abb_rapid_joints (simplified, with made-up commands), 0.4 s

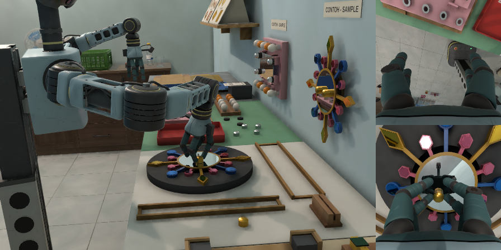R joints 78 62 -85 110 -85 83 -160, 427 -215 60, -10 20 -97, 90 44 0, 17, tips 19 -17 130, 19 16 130, -19 18 131, -19 -18 131. L joints 152 84 -132 112 103 -106 118, 382 395 227, 0 0 -100, 0 -100 0, 112, tips 19 66 131, 19 -66 131, -19 -66 131, -19 66 131. Torso joints 710. Base. Camera 53 -1240 488, 31 90 -29, 94 -34 -4
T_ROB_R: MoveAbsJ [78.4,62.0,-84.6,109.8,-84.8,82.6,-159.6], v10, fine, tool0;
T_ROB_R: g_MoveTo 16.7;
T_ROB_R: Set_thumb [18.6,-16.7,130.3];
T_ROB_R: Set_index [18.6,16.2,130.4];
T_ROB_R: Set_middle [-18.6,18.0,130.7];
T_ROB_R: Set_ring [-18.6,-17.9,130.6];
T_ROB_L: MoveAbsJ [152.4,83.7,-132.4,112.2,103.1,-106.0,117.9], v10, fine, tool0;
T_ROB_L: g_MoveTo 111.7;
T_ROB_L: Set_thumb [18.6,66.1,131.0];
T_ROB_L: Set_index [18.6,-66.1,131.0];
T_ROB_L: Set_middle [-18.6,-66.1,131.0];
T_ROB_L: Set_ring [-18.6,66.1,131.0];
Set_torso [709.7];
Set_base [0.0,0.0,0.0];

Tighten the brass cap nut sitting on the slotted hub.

T_ROB_R: MoveAbsJ [78.3,62.4,-84.5,110.0,-84.9,82.2,-157.3], v10, fine, tool0;
T_ROB_R: g_MoveTo 0.0;
T_ROB_R: Set_thumb [18.6,-7.7,127.3];
T_ROB_R: Set_index [18.6,2.2,124.4];
T_ROB_R: Set_middle [-18.6,2.0,124.7];
T_ROB_R: Set_ring [-18.6,-2.9,124.6];
